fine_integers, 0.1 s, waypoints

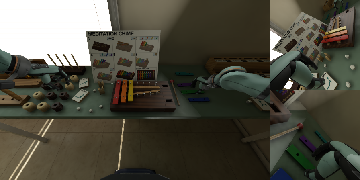R 586 -353 812, 0 1 -100, 100 5 0, 35, tips 13 16 104, 18 63 105, 3 63 105. L 492 301 949, 0 0 -100, -82 58 0, 17, tips 12 -19 105, 12 -60 106, 5 -37 62. Base. Head 0 34. Camera 226 0 1234, 64 0 -77, 0 -100 0
58646,-35349,81192,-21616,-22688,-64,3503,1255,1568,10426,1816,6341,10485,339,6321,10499,49185,30108,94948,14424,-27892,-19,1661,1231,-1895,10485,1245,-5963,10581,549,-3670,6204,0,0,0,9,5897

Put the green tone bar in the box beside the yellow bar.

58604,-35357,81076,-21613,-22722,-62,3492,1251,1533,10425,1813,6347,10482,338,6371,10501,49167,30126,94960,14361,-27945,-37,1753,1244,-1872,10487,1233,-5934,10580,540,-3718,6073,-31,-62,1,21,5893
